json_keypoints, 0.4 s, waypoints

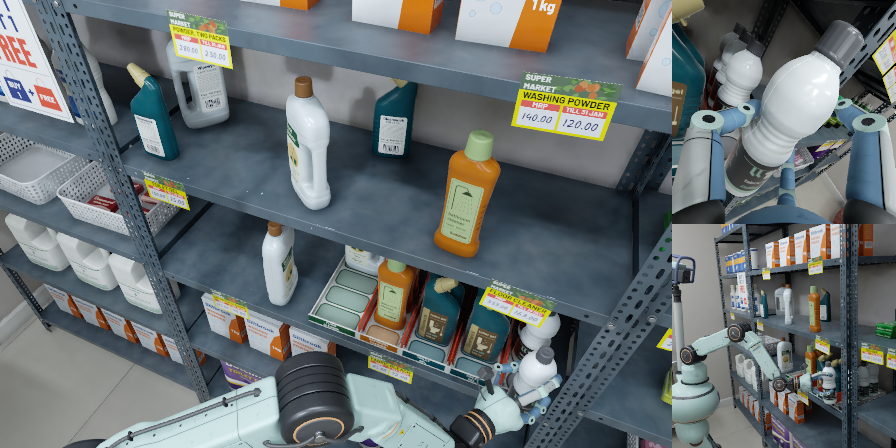R 535 -601 172, 86 -51 2, -51 -86 4, 76, tips 0 -36 147, 39 32 147, -41 31 147. Base. Camera -78 -441 1071, 66 30 -69, 42 -91 0
{"arm": {"points": [431.9, -539.8, 168.7, 559.6, -559.5, 169.7, 510.8, -642.0, 173.4], "thumb": [0.0, -35.8, 147.3], "index": [39.5, 32.0, 147.3], "middle": [-40.8, 31.2, 147.4]}, "base": [0.0, 0.0, 0.000]}

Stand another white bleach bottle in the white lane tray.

{"arm": {"points": [499.2, -540.6, 167.4, 623.4, -566.1, 168.6, 581.8, -636.8, 171.7], "thumb": [0.0, -7.9, 137.0], "index": [31.1, 15.3, 146.2], "middle": [-29.2, 15.1, 145.9]}, "base": [-0.3, 0.4, 0.000]}
